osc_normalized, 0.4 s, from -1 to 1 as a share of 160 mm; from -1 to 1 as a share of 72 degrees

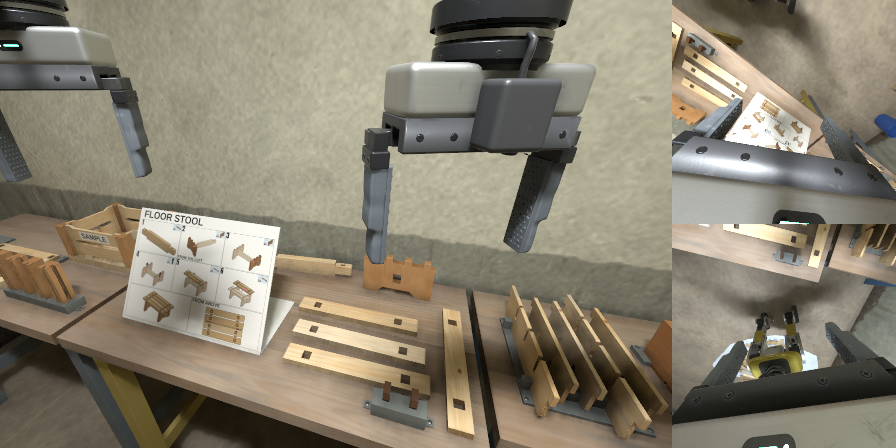R 314 -131 460, 0 0 -100, 0 -100 0, 110. L 464 212 493, 0 0 -100, 0 100 0, 110. Base. Head -8 26. Camera 129 -14 571, 89 -13 -44, -14 -99 0

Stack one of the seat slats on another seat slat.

[0.002, 0.004, 0.003, 0.000, 0.000, 0.000, -1.00, -0.004, 0.009, 0.001, 0.000, 0.000, 0.000, -1.00, 0.199, 0.015, 0.117, 0.000, 0.000]
